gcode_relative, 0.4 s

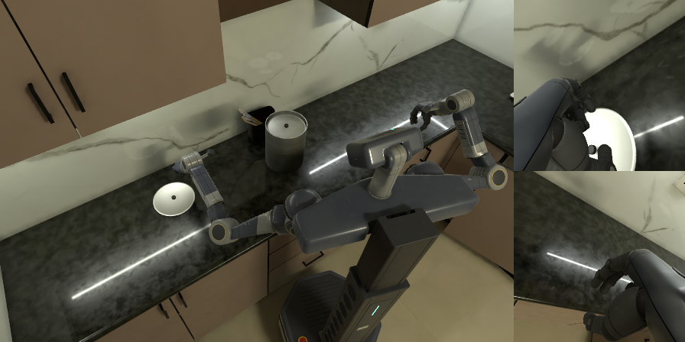R 398 -413 339, 0 0 -100, 100 0 0, 32, tips 15 23 124, 24 71 126, 7 70 125, -10 40 66, -21 39 59. L 569 555 121, 0 0 -100, -91 -41 0, 29, tips 16 -16 107, 16 -78 108, 7 -43 74, -10 -40 66, -22 -39 59. Base. Camera -465 487 1321, 63 -15 -77, -26 -97 -2

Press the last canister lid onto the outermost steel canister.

T1 G91 G1 X0.1 Y0.3 Z0.1 A0.0 B0.0 C0.0 S32.6
T2 G91 G1 X-13.5 Y73.6 Z-47.4 A-0.1 B0.3 C9.2 S29.6
